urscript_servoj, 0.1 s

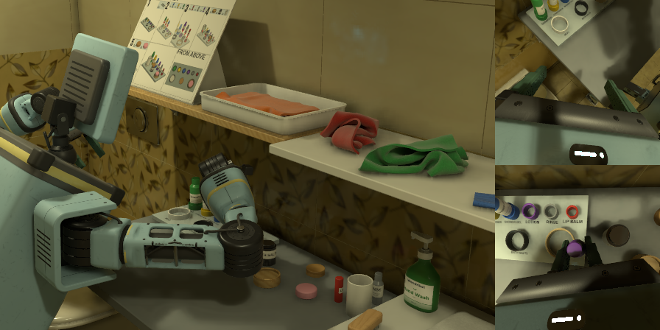R joints 122 48 -73 118 70 -86 53, 563 -186 93, 49 13 -86, 26 -97 0, 28. L joints 94 83 -15 140 119 -82 8, 354 256 206, 35 -51 -79, -82 -58 0, 110. Torso joints 267. Base. Camera -514 -1551 832, 60 74 -31, 78 -63 0
servoj([2.1269, 0.8435, -1.2692, 2.0553, 1.2233, -1.4954, 0.9180]) # right
rq_move(191) # right
servoj([1.6431, 1.4519, -0.2586, 2.4373, 2.0759, -1.4292, 0.1338]) # left
rq_move(0) # left
set_torso([0.267])
set_base([0.000, 0.000, 0.0000])

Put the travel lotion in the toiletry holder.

servoj([2.1295, 0.7120, -1.2792, 1.9571, 1.1914, -1.4996, 0.9200]) # right
rq_move(204) # right
servoj([1.6431, 1.4528, -0.2577, 2.4374, 2.0772, -1.4287, 0.1336]) # left
set_base([0.000, 0.000, 0.0001])
